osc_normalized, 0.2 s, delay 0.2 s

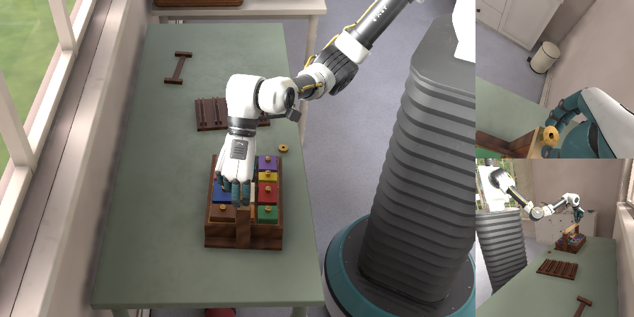R 571 -356 186, 0 0 -100, 95 32 0, 22, tips 14 26 124, 24 63 126, 6 63 126, -10 43 57, -22 41 52. Base. Camera 1230 3 1030, -62 -35 -70, -49 87 0

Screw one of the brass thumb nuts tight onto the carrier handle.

[-0.001, -0.002, 0.000, -0.003, -0.011, -0.585, 0.86, 0.000, 0.000, 0.000, 0.000, 0.000, 0.000, 0.000, 0.000, 0.000, 0.000, 0.000, 0.000, 0.000, 0.000, 0.000, 0.000, 0.000, 0.000]
